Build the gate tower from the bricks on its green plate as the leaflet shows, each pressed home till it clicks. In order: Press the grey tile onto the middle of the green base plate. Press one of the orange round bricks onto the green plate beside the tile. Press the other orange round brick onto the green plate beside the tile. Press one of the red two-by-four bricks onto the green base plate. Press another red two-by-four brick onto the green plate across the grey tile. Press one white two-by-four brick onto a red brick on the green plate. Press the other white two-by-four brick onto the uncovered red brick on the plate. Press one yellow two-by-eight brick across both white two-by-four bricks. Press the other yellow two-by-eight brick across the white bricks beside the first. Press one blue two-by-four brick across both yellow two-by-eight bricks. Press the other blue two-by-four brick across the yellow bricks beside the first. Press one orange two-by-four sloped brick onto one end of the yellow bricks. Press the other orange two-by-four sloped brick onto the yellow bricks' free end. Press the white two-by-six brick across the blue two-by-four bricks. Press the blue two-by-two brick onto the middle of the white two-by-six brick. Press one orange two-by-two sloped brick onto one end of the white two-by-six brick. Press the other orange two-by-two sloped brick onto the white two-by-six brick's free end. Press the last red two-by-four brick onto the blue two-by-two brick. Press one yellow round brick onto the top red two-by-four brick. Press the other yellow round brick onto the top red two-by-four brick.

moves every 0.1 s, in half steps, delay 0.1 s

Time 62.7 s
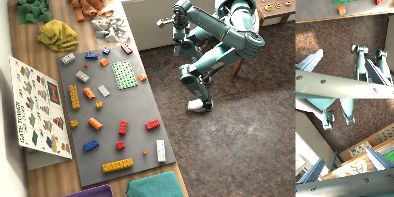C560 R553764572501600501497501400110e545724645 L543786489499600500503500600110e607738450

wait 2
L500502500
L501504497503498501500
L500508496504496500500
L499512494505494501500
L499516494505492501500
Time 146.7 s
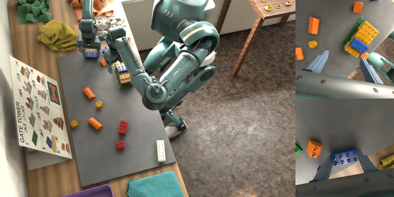C560 R442840510501600500400501506063e443768583 L476803464500600501567500574082e521762402

R507464496500498500500 L463520417498426501500
R523438489500494500500 L464532419500426500500
R544422476500490500500 L464538419500428500500
R567426463500484500500 L464542419497426499500
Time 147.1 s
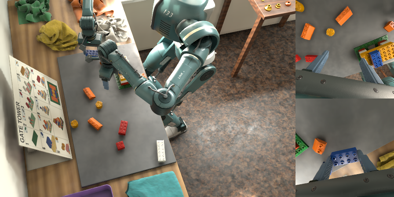C560 R444833509501600499400501504063e443764583 L470807449499600501526500597082e526763399

R580440455502478499500 L464546419498426501500
R590458452502476499500 L464552419498426501500
R595470449502476499500 L464554419498428501500e508516498
R596482446500476500500 L466556422498430501500e497512502
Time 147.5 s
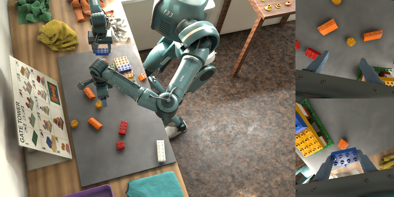C560 R460820501501600500401501490063e442759573 L462816431500600500472500596082e529767398

R593492450500476500500 L467554429498436501500
R581504457499480498500e512500426 L472550440500446500500
R561514466499484498500e512500442 L478540455501458502500
R534522482e509508464 L487530470498472501500
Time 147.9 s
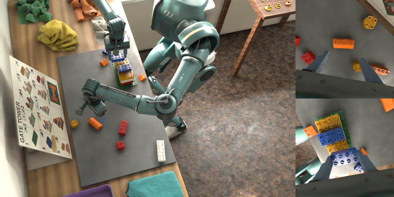C560 R479818490500600501404501473063e443758556 L456828416501600500432500573082e528770399

R512522493500496500500 L492520482498484501500
R500514500 L496508493
L499502498500498500500
hold
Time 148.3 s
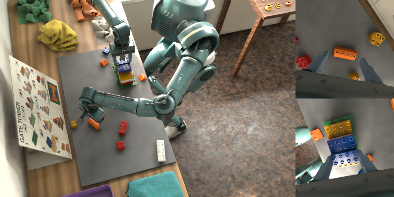C560 R483822488501600501405501469063e444759552 L454832412500600500422500563082e527773399

hold
R501500497500498500500
R500500496
R500502496500498500500
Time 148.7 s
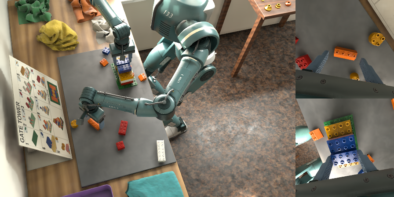C560 R483822488501600501405501468063e444759552 L454832412500600500422500563082e527773399

hold
R500506500
R500508500
R500514500
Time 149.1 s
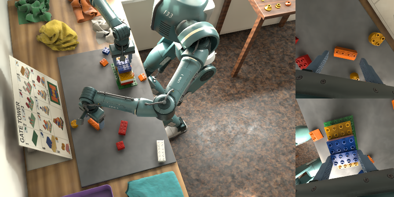C560 R483823488501600501405501468063e444760551 L454832412500600500422500563082e527773399

R500518500
R500526500
R500534500500500500500
R500530500
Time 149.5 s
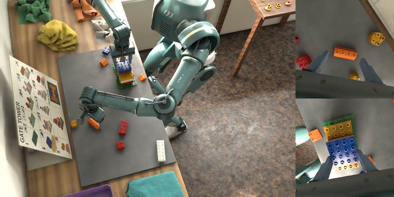C560 R483824488500600500405501468063e444760551 L454832412500600500422500563082e527773399

hold
hold
hold
R500512500 L497522499501500502500
R500502500500500500511 L497542502501498502460
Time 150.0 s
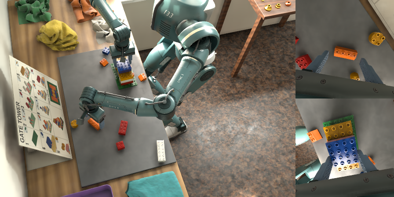C560 R483825487500600500405500468063e444761551 L454832412500600500422500563082e527773399

R500500500 L498538501500498500460
L498518501500500500460
L500504500500500500460
L500502500500500500460
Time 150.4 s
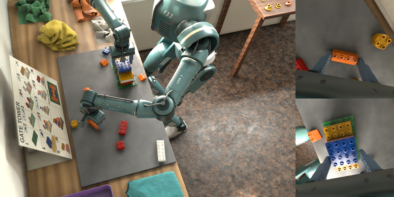C560 R483825488500600500405500468074e444761551 L453839412500600500422500562063e527776400

L500502500500500500490
L500502500500500500490
L500502500500500500490
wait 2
R500484500500500500508
R498466501 L500500500500502500500
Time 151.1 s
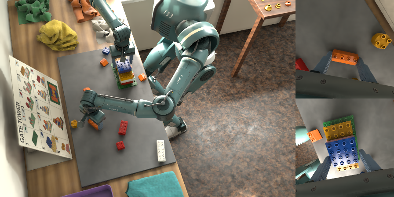C560 R483825488500600500405500468074e444761551 L453839412500600500422500562062e527776400

R491440501500504500500 L504488507500508500500
R480424505502508499500 L510472517500518500500
R456432512500518500500 L521458539500540500500
R431458517500528500500 L533454560500560500500
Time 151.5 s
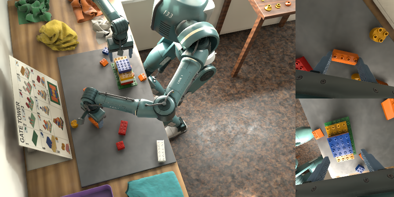C560 R480812488501600500404501471082e444755553 L455835415500600500428500569062e528775399

R417486521500534500500 L540456572500572500500e515478489
R415504522500536500500 L541462573502576499500e509478492
R413518521500536500500 L542468575501580497500
R414528520500534500500 L542472575501578497500
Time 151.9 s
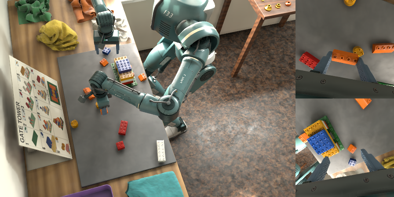C560 R463809492501600500400501496082e442753563 L463826429499600500472500596062e531771397

R416532519501534502500 L542474575502578499500
R421534519501534502500 L542474575502578499500
R431532517500528500500 L542476575500578500500
R446528515498522501500 L541480573500578500500e482490508
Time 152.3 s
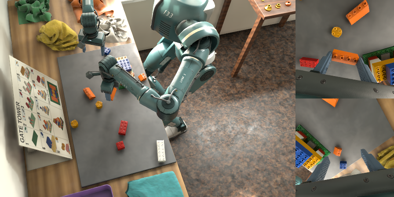C560 R446816496501600500402501520082e442757570 L472821445499600500529500596062e530769397

R464520510499516503500 L542482575502578499500e477488511
R478512506501510502500 L542484575502578499500e473490513
R489506502500504500500 L540488572500574500500
L537492567500570500500
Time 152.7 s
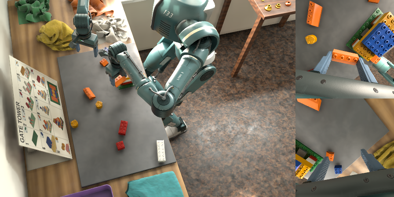C560 R439820498500600500405500530082e442759573 L480817461499600500576501565062e526767400

L531502556502558499500
L523512542502544499500
L514520524500524500500
L505522509500508500500
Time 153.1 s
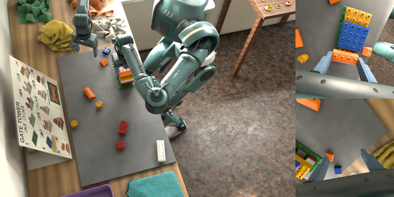C560 R439820498500600500405500530082e442759573 L486818472499600501595501532062e520768403

L501516502
L499506498
hold
hold
hold
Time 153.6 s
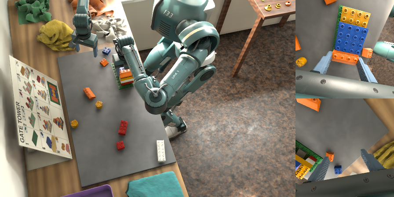C560 R439820498500600500405500530082e442759573 L486820472499600501595501531062e519769404

L501502502
L503502505
L503502505
L502502503500498500500
L500506500
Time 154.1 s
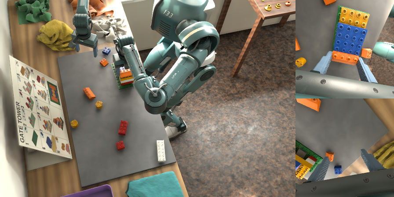C560 R439820498500600500405500530082e442759573 L487821473499600500595501531062e519770404

L500508500
L500514500
L500518500
L500526500
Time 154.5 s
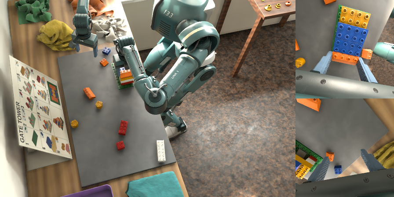C560 R439820498500600500405500530082e442759573 L487822473499600500595501532062e519770404

L500534500
L500530500
hold
L502524499500500500500
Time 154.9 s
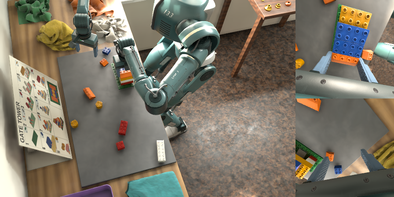C560 R439820498500600500405500530082e442759573 L487824473499600501595501532063e519771404

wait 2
L502512499
L502502499500500500511
L502500499
hold
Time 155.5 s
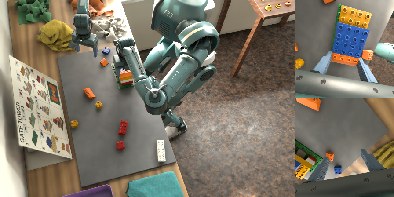C560 R439820498500600500405500530082e442759573 L487824473499600501595501532063e519771404

hold
R499502498 L498496501
R500504488500506500500 L498480501
R503510473500512500500 L500460496
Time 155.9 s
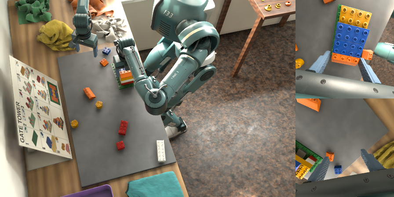C560 R439820498500600500405500530082e442759573 L487823473499600501595501532074e519771404

R505516449500520500500 L513448471500502500500
R505522430500528500500 L528450442499504498476
R505526418500532500500 L538468415500506500500
R505528414500534500500 L545490402500508500500e615486447
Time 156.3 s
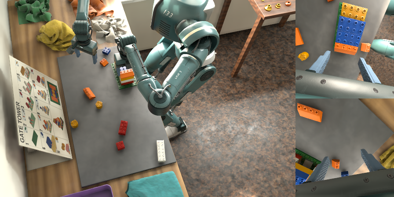C560 R440823488500600500410500543082e442761563 L489814467499600500595501530069e524766400

R505526414500534500500 L547508398502508499500e627492456
R506526415498534501500 L549516397501508497500
R505528418498534501500 L549520397499508498500
R506526423498532501500 L547522398500508500500
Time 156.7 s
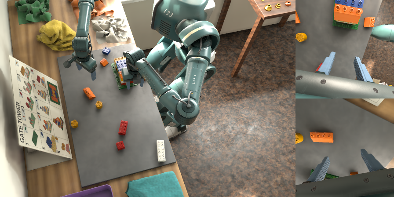C560 R441828470500600500423500564082e447764544 L499814446499600501597501525050e550764390

R506522431500528500500 L547524398500508500500
R505516446500522500500 L546526397500508500500
R502512464500516500500 L545528399500510500500
R499508478498510501500 L545528399499510498500
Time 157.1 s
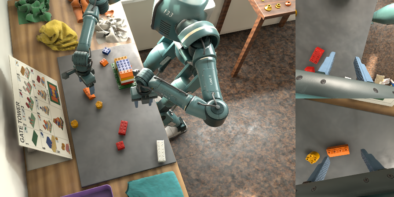C560 R442833456501600500437500578082e455767529 L509819424499600501598501519050e576763390

R498502489 L547530398497508499500
L547532398498508501500e566490522
R500500500 L546532401500508500500e553494520
L545530402500508500500e540496513
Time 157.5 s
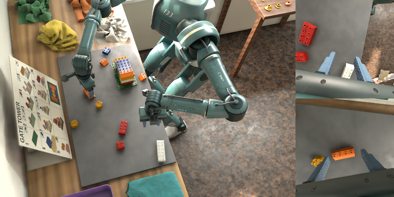C560 R442834453500600500441500581082e457768526 L519825403499600500599500513050e593760395

L539526412499508498500
L533524430497506499500
L523518452
L513510471500502500500
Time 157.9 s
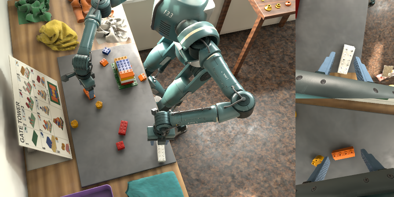C560 R442834453500600500441500581082e457769526 L527831385500600500600500508050e599759397

L506504487
hold
hold
hold
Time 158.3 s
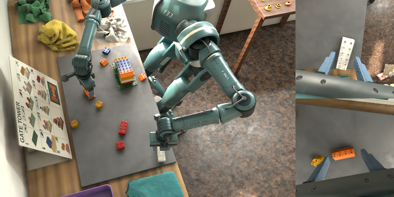C560 R442834453500600500441500581082e457769526 L529832381500600500600500507050e599758398

R505522497
R510542497500500500460
R510538497500498500460
R503518498500498500460
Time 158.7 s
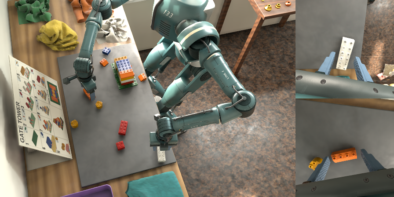C560 R443839453500600500441500581077e458771525 L529832381500600500600500507050e600758398

R500506500500500500460
R500502500500500500460
R500502500500500500490
R500502500500500500490
R500502500500500500490
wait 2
R505488504500496500500
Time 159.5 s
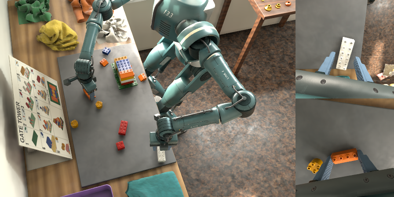C560 R444840452500600500440500580063e459772525 L529832381500600500600500507050e599758398

R512470512500490500500
R528444532500474500500
R545430553500456500500
R558426568500442500500
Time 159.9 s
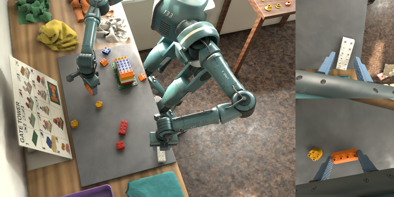C560 R448832457500600499430500572063e455769529 L529832381500600500600500507050e599759398

R565430575502436499500
R570436580502432499500
R572442583502428499500
R575450588502426499500
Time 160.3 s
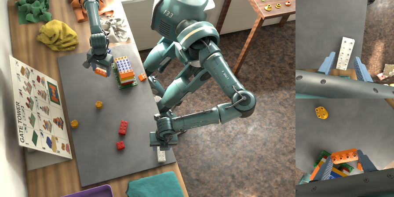C560 R461818473500600499406500533063e447760545 L529832381500600500600500507050e599758398

R575460588502426499500
R573482585503428498500
R565504575503434498500
R543532549502456499500
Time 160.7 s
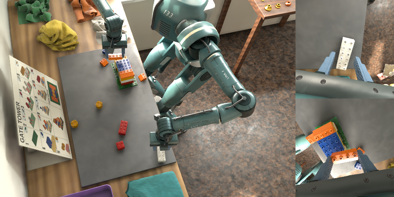C560 R476812490500600500402500481063e443756557 L529832381500600500600500507050e599758398

R520552523502480499500e498518508
R506548506e498520501
R503532501500498500500e498516501
R500516500
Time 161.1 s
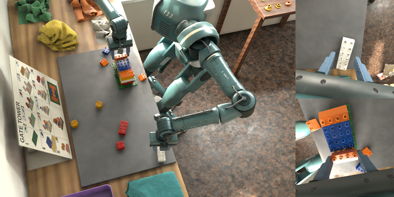C560 R480820495501600501405501468063e443759560 L529832381500600500600500507050e600759398

hold
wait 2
R503500498
R506502494
R506504494
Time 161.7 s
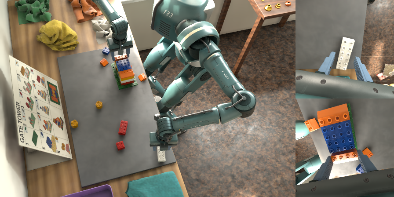C560 R480822495501600500406501467063e443760560 L529832381500600500600500507050e599758398

R502504499501500497500
R500504500
R500508500
R500514500
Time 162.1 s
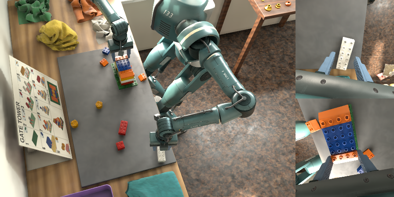C560 R481823494502600501406502467063e443761559 L529832381500600500600500507050e599758398

R500518500
R500526500
R500534500500500500500 L499502498
R500530500
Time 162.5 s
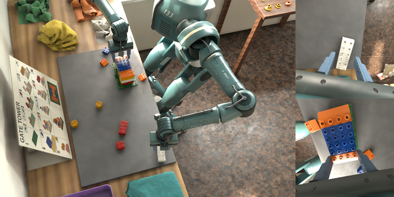C560 R481824494501600501406502467063e443762559 L529832381500600500600500507050e599758398

hold
hold
hold
R500512500 L498522497498500501500
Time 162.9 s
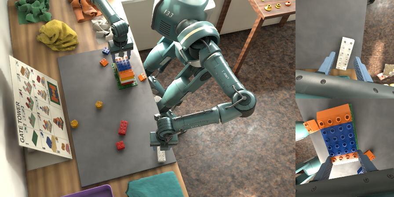C560 R481825494501600500406501467063e443762559 L529832381500600500600500507050e599758398

R500502500502500499511 L500540496497500502460
R500500500 L501536497498502501460
L499518498498502501460
L500504500500500500463
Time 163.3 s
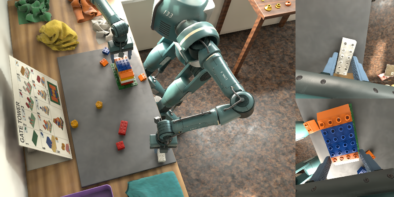C560 R481825494501600500406501467074e443762559 L529839380499600499600501506032e599759397

L500502500
hold
hold
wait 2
R500484500 L494492513
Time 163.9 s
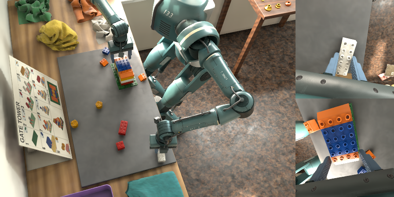C560 R481825494502600501406502467074e443762559 L529839380499600499600501507030e598759397

R498464504 L486480531500498500500
R487440513500506500500 L473466557500496500500
R472426528500510500476 L466460580500494500500
R454428543498516501500 L458460594500494500500
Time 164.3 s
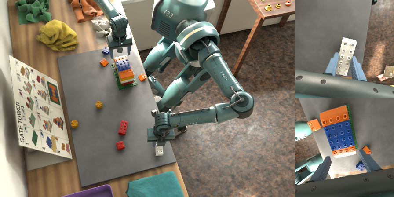C560 R478814497501600501404502471069e442757563 L524833391499600498600501509030e597759396

R441438558498522501500 L455462598500494500500
R434450565500524500500 L455466598502494499500
R430456567501524502500 L456468600503492501500
R430462567501524502500 L455470598503492501500
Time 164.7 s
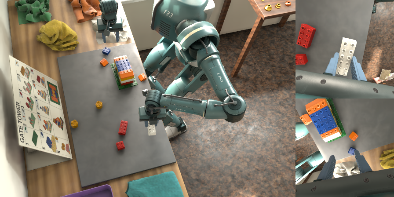C560 R467803508501600499401501484050e442752577 L516826409499600499599501513030e590761394

R432464566501524502500e517484580 L455470598500492500500e412512477
R439470559500522500500e519488568 L456470600500492500500
R451476547500518500500e517490553 L456470600500492500500
R467486531501512502500e511496531 L456474600502494499500
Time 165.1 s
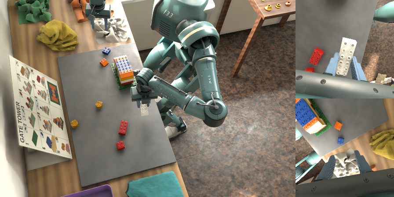C560 R454796521500600499400500501050e445750594 L507820430499600499598501519030e573764390

R479492519501508502500 L455474601502494499500
R491498508 L454476599500492500500
R498498504 L454476599500492500500
R500500500 L455480601500492500500e375492541
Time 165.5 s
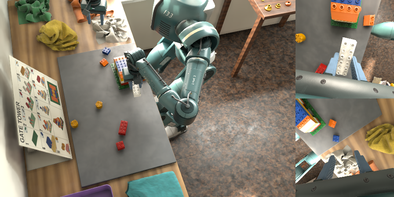C560 R450795524500600500400500506050e447749599 L497814451499600499597501524030e546765391

L455482601501492502500
L455486601501492502500
L456492600502494499500
L464506584502496499500
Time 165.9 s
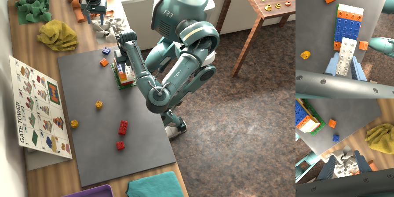C560 R450795524500600500400500506050e447749599 L488811472499600499596501529030e521764402

L472520563501496502500
L484526532
L494524510
L500516500
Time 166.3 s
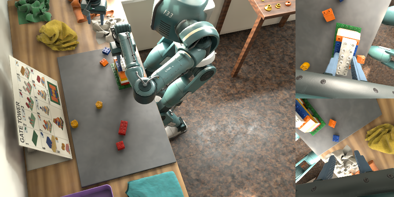C560 R450795524500600500400500506050e447749599 L483814484499600500595501531030e508766413

hold
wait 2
L500502500500498500500
L500504500502496499500
L502506499502496499500
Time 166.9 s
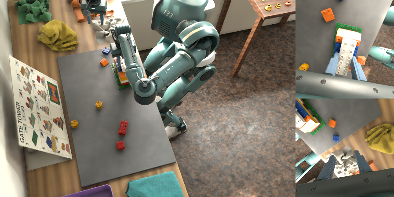C560 R450795524500600500400500506050e447749599 L483816484499600500595501532030e508767413

L502508499
L500514500
L500520500
L500530500
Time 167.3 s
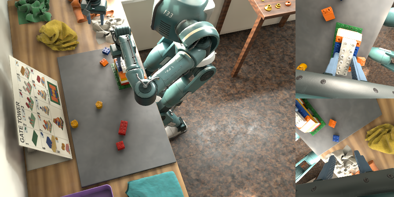C560 R450795524500600500400500506050e447749599 L483817483500600501594500534030e509768413

L500538500
L500534500
hold
hold
